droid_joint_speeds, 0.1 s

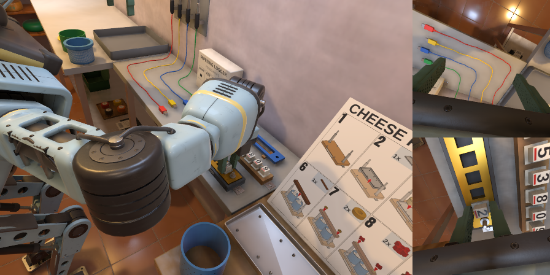R joints 10 105 23 101 103 -85 118, 456 -510 40, 0 1 -100, 98 -20 0, 27. L joints 162 11 -89 72 -58 107 -114, 498 32 289, 0 0 -100, 0 100 0, 110. Torso joints 260. Base. Camera 71 -757 506, 58 50 -64, 71 -70 10

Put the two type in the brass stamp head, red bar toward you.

[0.01, 0.00, 0.00, 0.01, 0.00, -0.01, 0.00, 0.70, 0.00, 0.01, 0.00, 0.01, 0.00, 0.00, 0.00, 0.00, 0.000, 0.000, 0.000, 0.00]
